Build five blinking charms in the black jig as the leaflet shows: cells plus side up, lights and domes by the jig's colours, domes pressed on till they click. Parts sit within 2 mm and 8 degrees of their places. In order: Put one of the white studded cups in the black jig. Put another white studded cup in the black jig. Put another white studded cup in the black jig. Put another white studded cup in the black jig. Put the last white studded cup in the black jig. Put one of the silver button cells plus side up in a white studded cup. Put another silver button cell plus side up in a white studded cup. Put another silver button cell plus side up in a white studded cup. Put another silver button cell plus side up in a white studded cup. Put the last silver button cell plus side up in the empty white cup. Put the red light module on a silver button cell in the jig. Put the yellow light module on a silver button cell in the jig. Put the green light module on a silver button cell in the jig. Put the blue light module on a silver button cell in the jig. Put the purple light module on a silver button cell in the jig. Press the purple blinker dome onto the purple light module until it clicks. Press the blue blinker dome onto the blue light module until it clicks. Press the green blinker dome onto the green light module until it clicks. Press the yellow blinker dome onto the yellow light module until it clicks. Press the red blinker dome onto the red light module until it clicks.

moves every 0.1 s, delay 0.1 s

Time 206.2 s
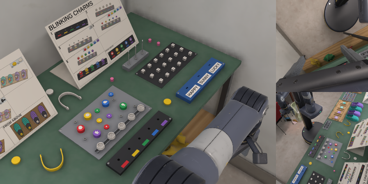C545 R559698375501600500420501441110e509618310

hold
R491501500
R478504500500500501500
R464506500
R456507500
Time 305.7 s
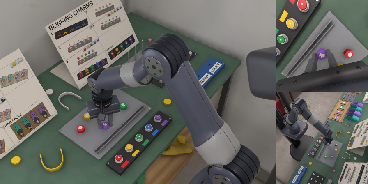C545 R470756456500600499407499463030e516640416

R547499514500472500500
R546500513500473499500
R545500513500473499500
R545499514500472499500
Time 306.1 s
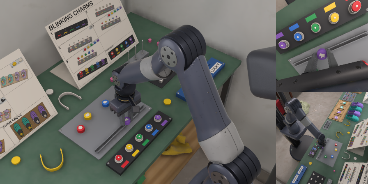C545 R490756462500600499430500429030e526636419

R546499514500472500500
R546500514500472500500
R543500513501473500500
R535504511501477500500
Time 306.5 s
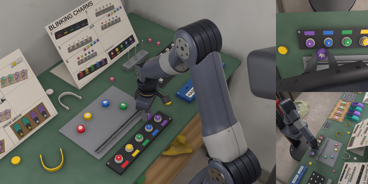C545 R510756468501600499465500406030e536633422

R524507507500483499500
R512505503500490499500
hold
hold
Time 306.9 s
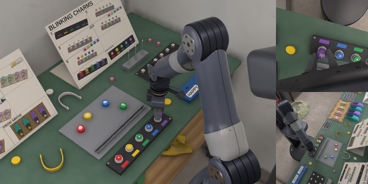C545 R519758471501600500486500401030e541633425

hold
R500502500
R500504500
R500505500
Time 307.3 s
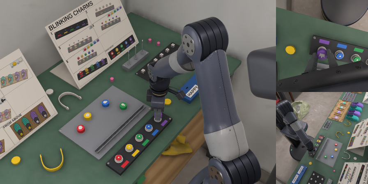C545 R518759471501600500486500401030e541633425

R500504500
R500504500
R501503500
R501502499
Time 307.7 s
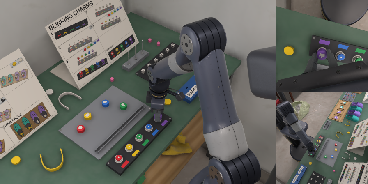C545 R518761471501600500486500401030e540634426

hold
hold
hold
R501501500
R501504499
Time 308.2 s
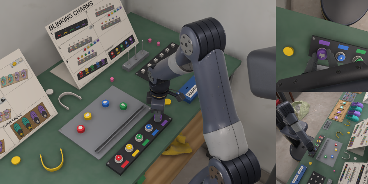C545 R518761471501600500486500401030e540634426

R501508499
R501510499
hold
R501508499
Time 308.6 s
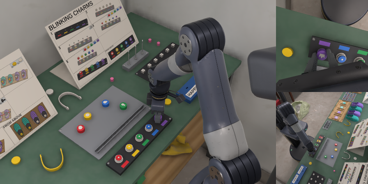C545 R519763471501600500486501401030e539635428

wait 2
R501503499
R501500499500500500510
R501500499500500500508
hold
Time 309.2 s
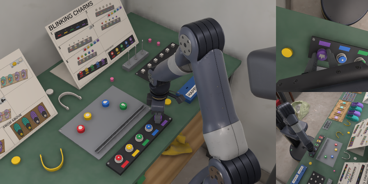C545 R519763471501600500486500401030e539635428

R500499500
hold
hold
hold
R501490500
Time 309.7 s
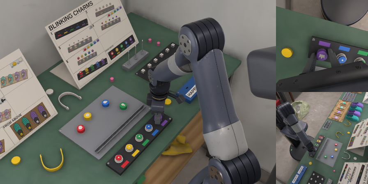C545 R519763471501600500486500401038e539635428

R499482501500501500500
R488483504500505500500
R475490509500510500500
R463495514500514500500
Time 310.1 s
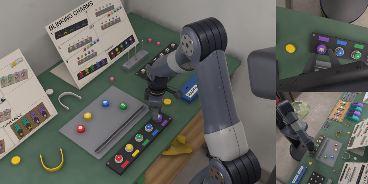C545 R515757472501600500481501402038e540633425

R455498518500517500500
R452500519500517500500
R452500519500517500500
R453500518500517501500
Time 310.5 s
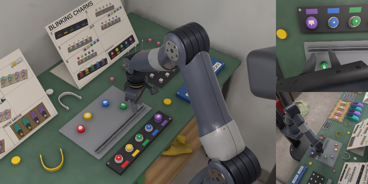C545 R495756480502600500457501410038e531640428

R453500518500518501500
R453500519500518501500
R455500518501517501500
R464505514501514500500
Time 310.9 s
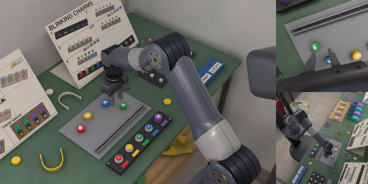C545 R474756489501600499434500425038e520651433

R476509509500510500500
R489506504500506501500
hold
hold
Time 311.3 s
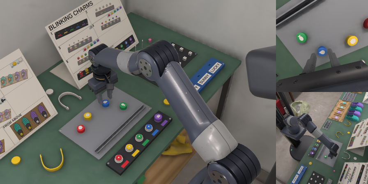C545 R465759492501600499425500434038e513660436

R501500500
R501501500
R501507500
R501513500
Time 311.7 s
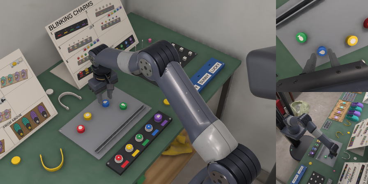C545 R465760492500600500425500434038e513660436

R501513500
R500508499
R500503499
hold
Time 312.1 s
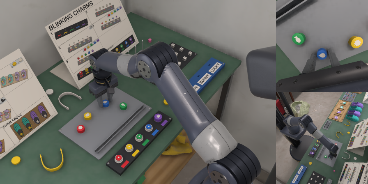C545 R465765492501600500425500434038e512663438

hold
R501500499500500500483
hold
R501499500
R501499500
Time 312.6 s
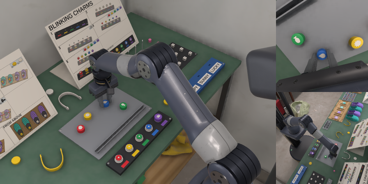C545 R465765492501600500425500434030e512663438

hold
hold
R501489499
R502479498500498500500
R510477493500486500500
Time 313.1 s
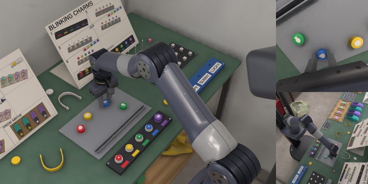C545 R465763492501600499425500434029e513662437

R519482486500472500500
R530489478500461500500
R538496472500455500500
R540499470500453500500
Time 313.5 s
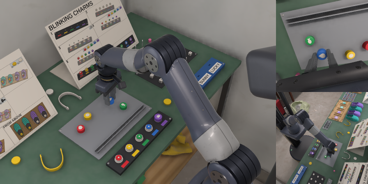C545 R473756487501600500455500411029e518651432

R541499469500452499500
R541499470500452499500
R541499470499453499500
R542499470499452499500
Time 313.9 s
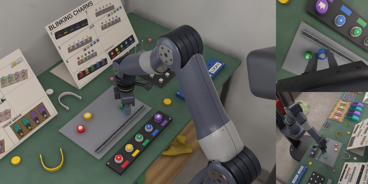C545 R490756473501600501525501403029e527639425

R539500471500453500500
R531503476500460500500
R521506484500470500500
R511505492500483499500
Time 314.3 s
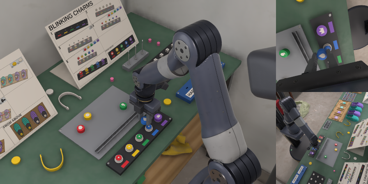C545 R506757461501600502580500440029e535631418

hold
R500500500499499500500
R500500500
hold
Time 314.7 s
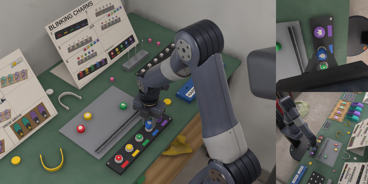C545 R509758459501600501588499453029e536631418

hold
R500502500
R500504500
R501505500
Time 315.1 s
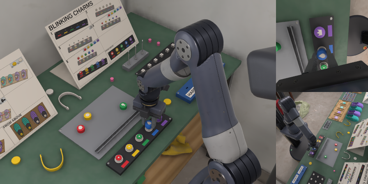C545 R509759459501600501588499453029e536631418

R501504500
R501504500
R500504500
hold
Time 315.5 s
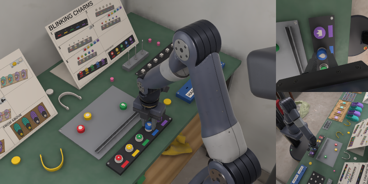C545 R509761459501600501588499453029e535632420

hold
hold
R501502500
R501504500
R501507499
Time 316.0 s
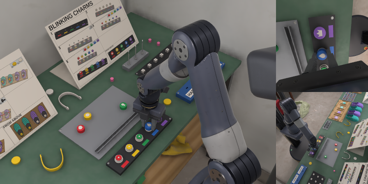C545 R509762459501600501588500453029e535633420

R501509499
R501509499
R501508499
hold
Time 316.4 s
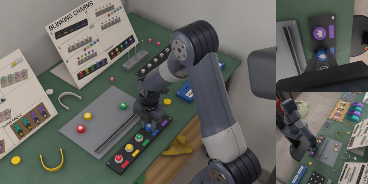C545 R509763459501600501588500453029e534633422

R501506499
hold
R501503499
R501500499500500499510
R501499499500500500509
hold
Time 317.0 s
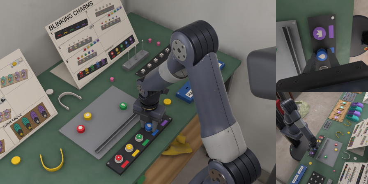C545 R509763459502600501588499453038e534634421

R501499500500500500500
hold
hold
R500491499
R499482501
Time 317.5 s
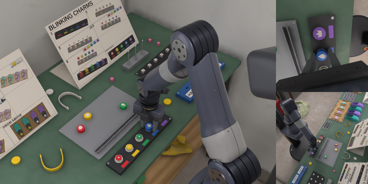C545 R509763459501600501588499453038e534633421

R493483508500501500500
R486489517500502500500
R478495525500503500500
R473498531500503501500
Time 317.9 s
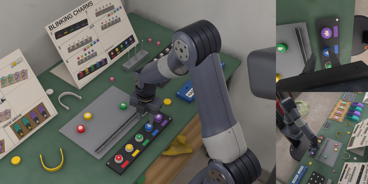C545 R505757464501600501587499452038e535632419

R471500533500503501500
R472500533500503500500
R472500533500503500500
R473501531500503500500
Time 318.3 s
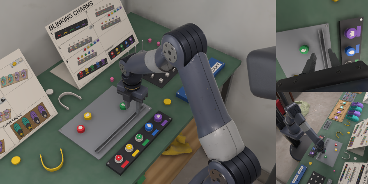C545 R492756479501600501585499448038e529640427

R478505525501503500500
R486508516
R494506507501501501500
hold
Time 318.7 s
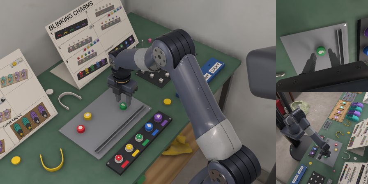C545 R484759488502600501583499445038e523648433

hold
R501499500
R501501500
R501507500
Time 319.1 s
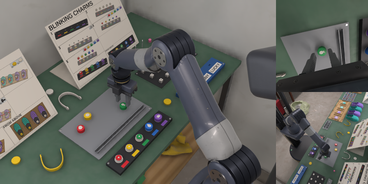C545 R484759489501600502583500444038e523649434

R501513499
R500512499
R500508499
R501504500
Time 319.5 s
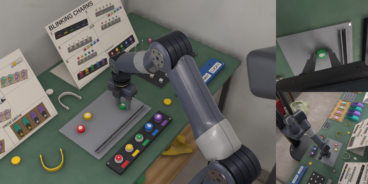C545 R484764489501600502583500444038e522651435

hold
hold
R500499499500500500482
hold
hold
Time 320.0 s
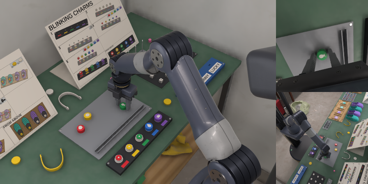C545 R484765489501600502583500444038e521652436

R501499500
hold
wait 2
R501489499
R501479498500502500500
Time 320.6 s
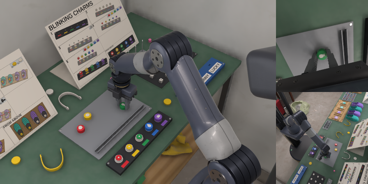C545 R484765489501600502583500444030e521652436

R504477492500512500500
R508482483500525500500
R511490472500535500500
R514496464499540500500
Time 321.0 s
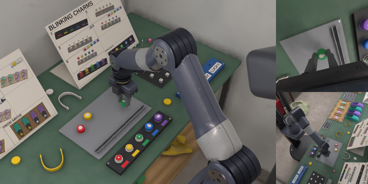C545 R485757485501600502571500430030e524645431

R516499461499542500500
R516499462500542500500
R516499462500542500500
R516499462499542500500
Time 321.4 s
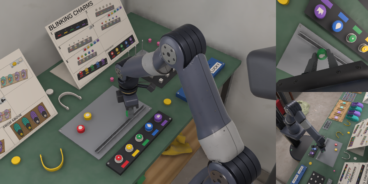C545 R491756469501600501516501401030e528637423

R516500462499543500500
R515501463500542500500
R512504471500535500500
R508506480499527500500
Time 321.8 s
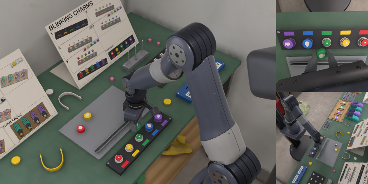C545 R498756453501600500454501411030e531631414

R504505490499516500500
hold
R501500499
hold
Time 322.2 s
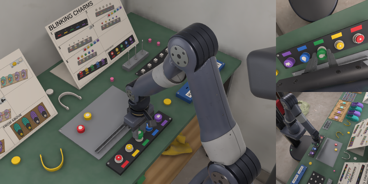C545 R500758447500600499433500426030e532630413

hold
R500502500
R500505501
R501505500
R501504500
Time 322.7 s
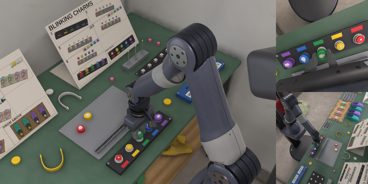C545 R499759447501600499433500426030e531630413

R500503500
R500503500
R501502500
hold
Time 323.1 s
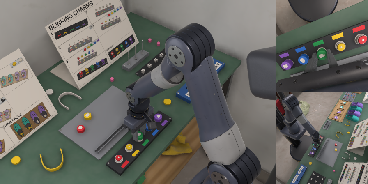C545 R499761447500600499433500426030e530631414

hold
hold
R501502500
R501504500
R501508500
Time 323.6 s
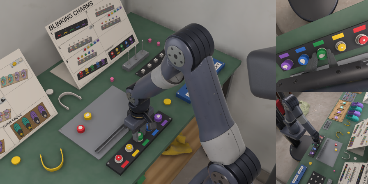C545 R500762447501600499433500426030e530632415

R501509500
R501510500
R501508500
hold
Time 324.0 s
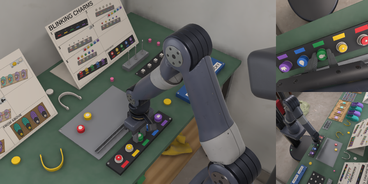C545 R500763447500600499433500426030e529633416

hold
R501503499
R501500499500500499510
R501500499500500499508
R500500500
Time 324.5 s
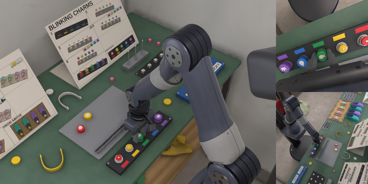C545 R500764447501600499433500426036e529633416

hold
hold
R501499500
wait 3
R500490500
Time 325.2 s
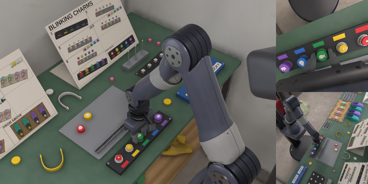C545 R500764447501600499433500426037e529633416

R498481501
R489482506
R476489513
R465495519500501500500
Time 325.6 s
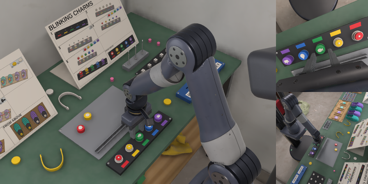C545 R496757449501600500433500426037e530630413

R457499522
R454500524
R453500525500501501500
R455500524
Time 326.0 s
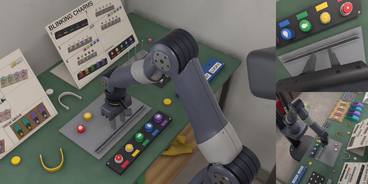C545 R477756459501600500432501427037e522637418

R455499524
R454499524
R457501523
R465505519500501501500
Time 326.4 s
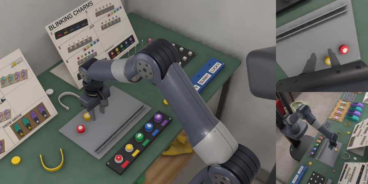C545 R457756470501600499431500427037e511649424

R477509512
R489506506
hold
hold
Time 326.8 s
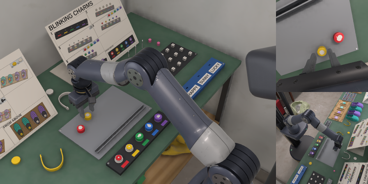C545 R448759475501600499431500428037e505660427

hold
R501507500501500500500
R501514500
R501514499
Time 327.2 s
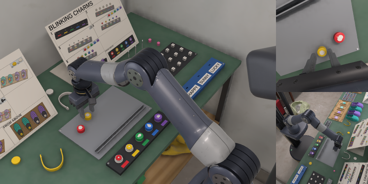C545 R448761475501600500431500428037e504660428

R501508500
R501503500
hold
hold
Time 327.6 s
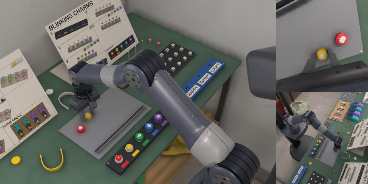C545 R449765475501600500431500428037e503662428

R500499500500500500483
hold
hold
hold
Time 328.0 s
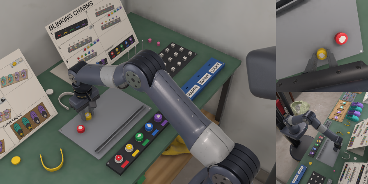C545 R448765475501600500431500428030e503663428

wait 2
R501489499
R503479498
R510477492
R519482484
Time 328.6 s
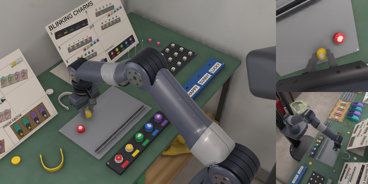C545 R449759474501600500431500428030e505660427

R528489474500499500500
R536496467
R539499464499499500500
R540499464
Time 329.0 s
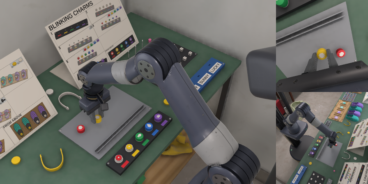C545 R462756462500600500432500427030e512647421

R539499465499499499500
R539499465
R539500465500499500500
R538500466500499500500
